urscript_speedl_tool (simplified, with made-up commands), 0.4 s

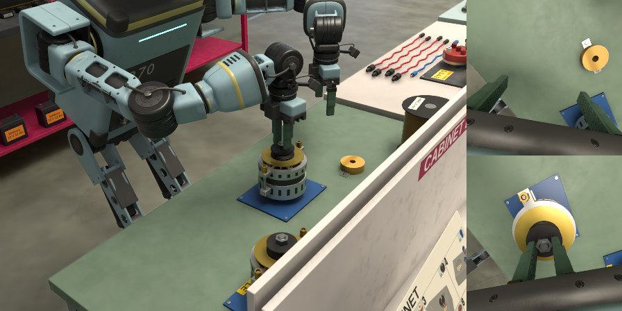R 91 626 1107, -1 100 0, 62 1 -78, 24. L 228 631 1333, 0 100 1, 11 1 -99, 110. Base. Camera 784, -2 51 86, 100 5 0

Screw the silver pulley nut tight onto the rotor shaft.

right: speedl(in_tool([0.000, 0.000, 0.000, 0.01, -0.01, 0.00]), a=5)
right: rq_move(92)
left: speedl(in_tool([0.000, 0.000, 0.000, 0.00, 0.00, 0.00]), a=5)
left: rq_move(0)
set_base([0.000, 0.000, 0.000])
